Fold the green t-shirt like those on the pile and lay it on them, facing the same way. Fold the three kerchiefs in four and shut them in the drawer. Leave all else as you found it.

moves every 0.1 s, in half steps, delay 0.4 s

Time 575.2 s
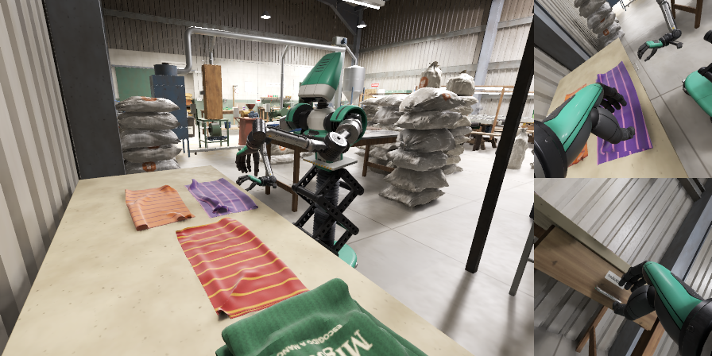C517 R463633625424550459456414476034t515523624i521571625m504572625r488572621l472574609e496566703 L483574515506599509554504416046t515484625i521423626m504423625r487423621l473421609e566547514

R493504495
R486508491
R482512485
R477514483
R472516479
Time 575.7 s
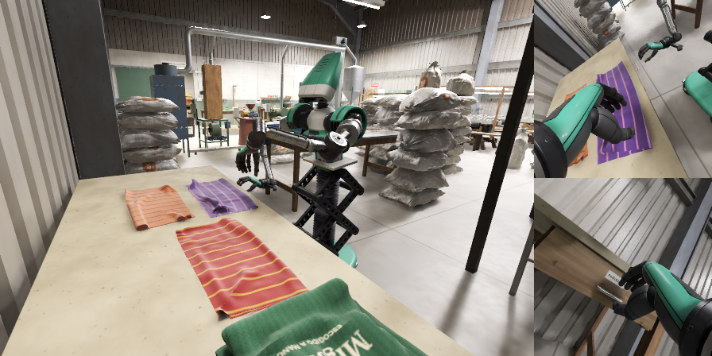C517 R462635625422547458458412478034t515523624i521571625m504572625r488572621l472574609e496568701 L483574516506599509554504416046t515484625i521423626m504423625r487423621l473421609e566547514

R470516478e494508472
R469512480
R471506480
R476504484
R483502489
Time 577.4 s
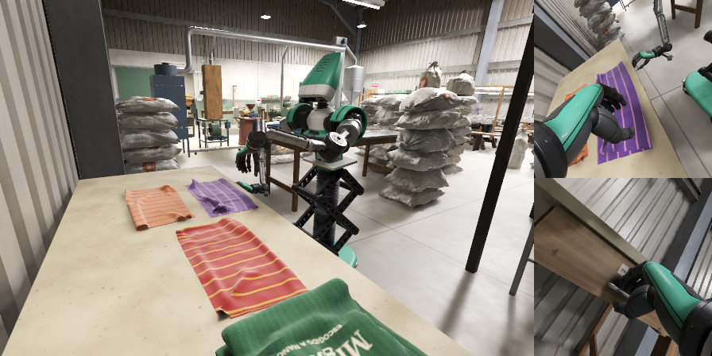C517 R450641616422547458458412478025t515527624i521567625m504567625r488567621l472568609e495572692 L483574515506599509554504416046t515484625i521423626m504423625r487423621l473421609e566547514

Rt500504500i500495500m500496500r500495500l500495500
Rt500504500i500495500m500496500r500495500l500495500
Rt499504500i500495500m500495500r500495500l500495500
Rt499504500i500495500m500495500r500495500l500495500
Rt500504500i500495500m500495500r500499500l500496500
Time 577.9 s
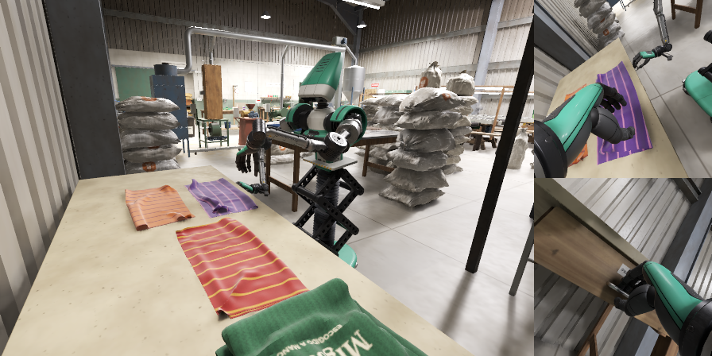C517 R450641616422547458458412478013t516533624i521559625m504561625r488559622l472560609e495572692 L483574515506599509554504416046t515484625i521423626m504423625r487423621l473421609e566547514

R500500500t500504500i500495500m500495500r500501500l500499500
Rt500504500m500495500
Rt500504500i500499499l501501500
Rt501513495i499490496m500498498r500497499l501499500
R498500499t503526487i498483492m500495496r500496498l500498499
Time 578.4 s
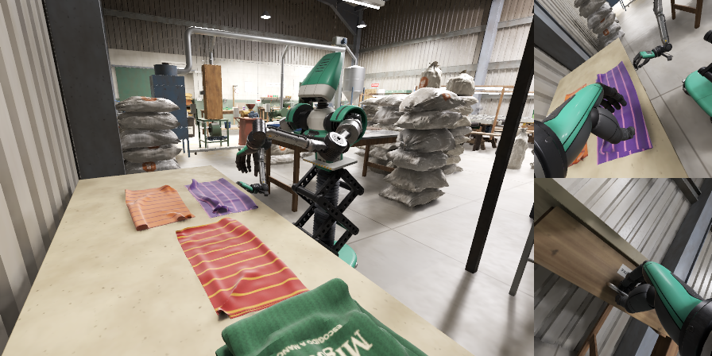C517 R450640616422547458458412478000t515539624i521553626m504554625r488556622l472555610e495572692 L483574515506599509554504416046t515484625i521423626m504423625r487423621l473421609e566547514

Rt505535479i498477489m501492494r501494498l500497499
Rt505533481l500497499
R500498500m500493496
Rr500497499
Rl500496499
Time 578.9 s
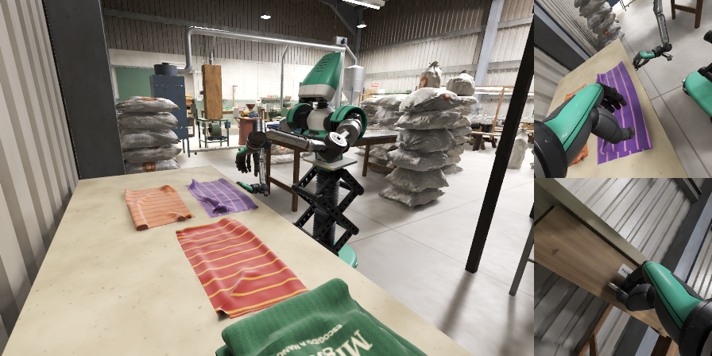C517 R449641616422547458458412478000t514543623i517551625m504550623r488554621l472555609e495572691 L483574515506599509554504416046t515484625i521423626m504423625r487423621l473421609e566547514

Rm501494497
hold
hold
hold
hold
hold
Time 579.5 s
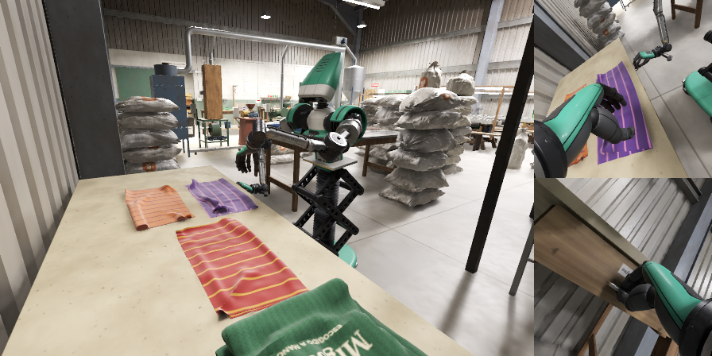C517 R449641616422547459459412477000t515543623i521551625m504549623r488553621l472555609e495572691 L483574515506599509554504416046t515484625i521423626m504423625r487423621l473421609e566547514

hold
R502498501
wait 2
R509498504
R514498508
R522498510i498480490m501493496l499496499
R527498514
R532498517
R534498517m500494497l499495499
R536498518e503498510
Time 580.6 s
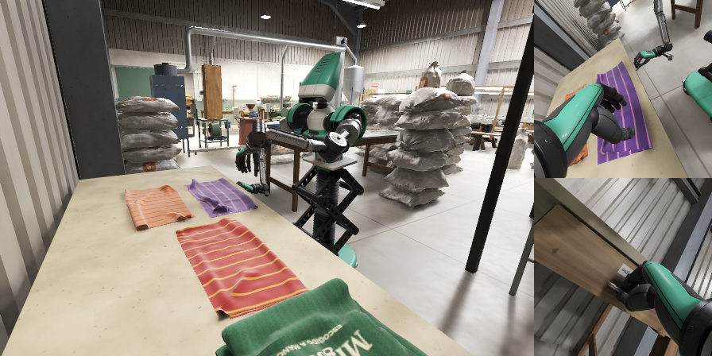C517 R451641617422547459459412477000t515543623i521551625m504549623r488553621l472555609e495572692 L483574515506599509554504416046t515484625i521423626m504423625r487423621l473421609e566547514

R536498518
R534498517
R534498517i497481491l501494499
R534498517e517508523
R534498517
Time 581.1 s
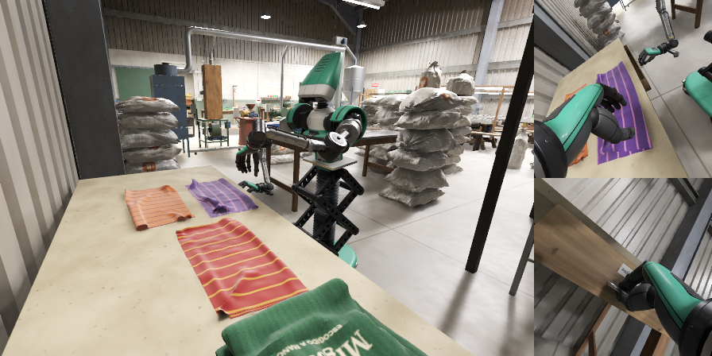C517 R459641621422547459459412477000t515543623i522550625m505548623r488553621l471554610e496572695 L483574515506599509554504416046t515484625i521423626m504423625r487423621l473421609e566547514

R536500518i497480490l502493498
R536500518
R534500517
R534500517l504493497
R534500517e517508522
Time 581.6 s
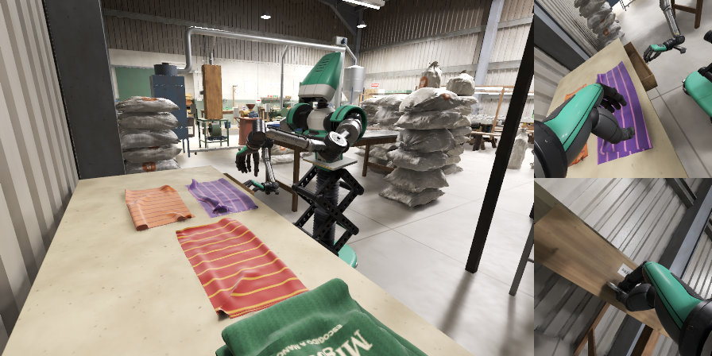C517 R468640627422547459459412477000t516543623i522551625m505548623r488553621l471554610e500573701 L483574516506599509554504416046t515484625i521423626m504423625r487423621l473421609e566547514

R534500517e519508522
R534500517
R534500517
R536500518
R534500517t503533482l505494497e521506519
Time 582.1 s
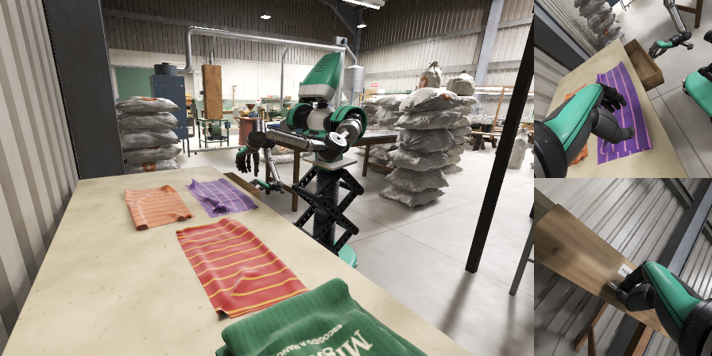C517 R477640631422547459459412477000t516543623i521551625m505548623r488553621l471553610e503574705 L483574516506599509554504416046t515484625i521423626m504423625r487423621l473421609e566547514

R530500516
R529500513
R524500511
R518500509l505495498
R511500504
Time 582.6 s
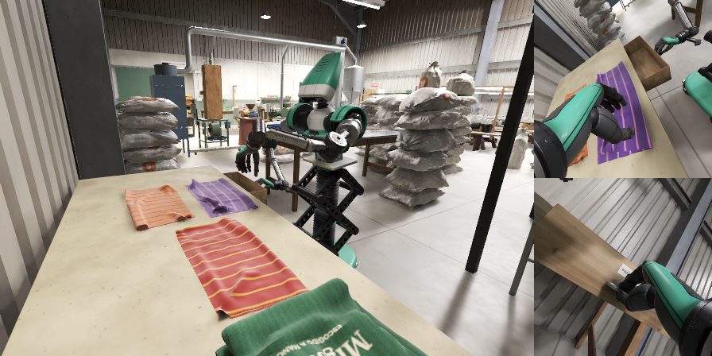C517 R485640636422547459459412477000t515543623i521551625m505548623r488552621l471554610e507575709 L483574515506599509554504416046t515484625i521423626m504423625r487423621l473421609e566547514

hold
hold
hold
R507500503
R515500506e510504508
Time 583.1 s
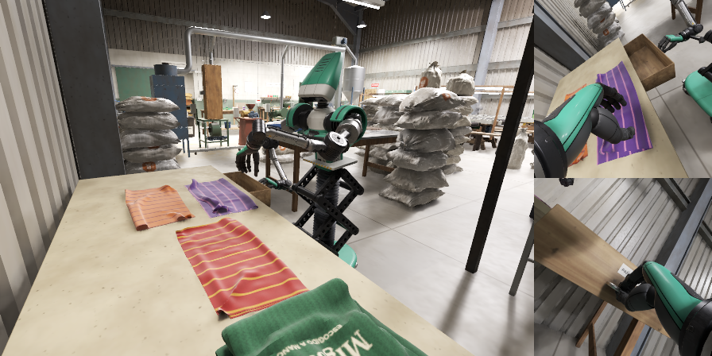C517 R489640638422547459459412477000t515543623i521551625m505548623r488553621l473554609e508575710 L483574516506599509554504416046t515484625i521423626m504423625r487423621l473421609e566547514

R520500510t503532482i498481491l503495498e515504512
R520500510e515504512
R518500509
R518500509
R516500508
R518500509
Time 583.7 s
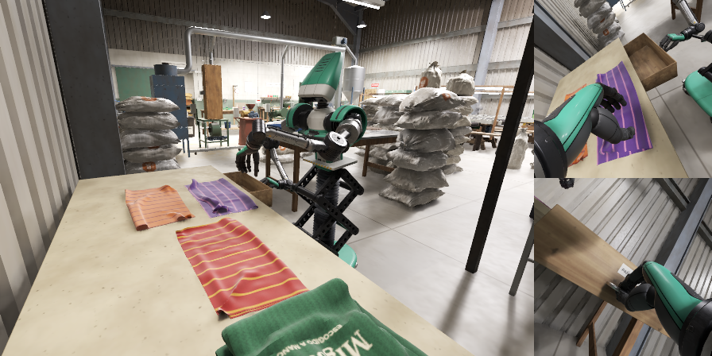C517 R492640639422547459458412478000t515543623i521551625m505548623r488553621l473554609e510576711 L483574516506599509554504416046t515484625i521423626m504423625r487423621l473421609e566547514

R518500509
R518500509
R518498509e515502512
R518498509e518502513
R518500509
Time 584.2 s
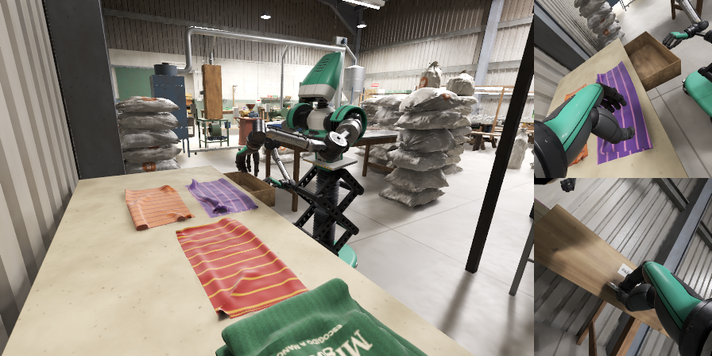C517 R497640642422547459459412477000t515543623i521551626m505548623r488553621l473555609e512576713 L483574515506599509554504416046t515484625i521423626m504423625r487423621l473421609e566547514

R516500508
R511498506l502495498
R506498502
hold
hold
